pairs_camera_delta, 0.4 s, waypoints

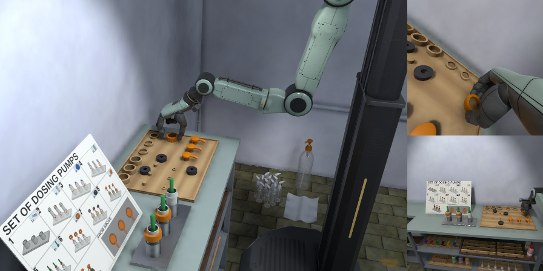R -126 -2 1703, -4 86 50, -97 -15 18, 39, tips 20 26 149, 31 83 150, 8 84 150, -13 49 74. Camera 883, 4 -87 -50

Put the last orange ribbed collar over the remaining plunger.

position x=+5 y=-14 z=-60 rotation rx=-0.1 ry=+0.2 rz=+0.0 grip=-15 thumb thumb_x=+1 thumb_y=+16 thumb_z=-3 index index_x=-1 index_y=-7 index_z=-2 middle middle_x=+0 middle_y=-8 middle_z=-2 ring ring_x=+0 ring_y=+1 ring_z=-5
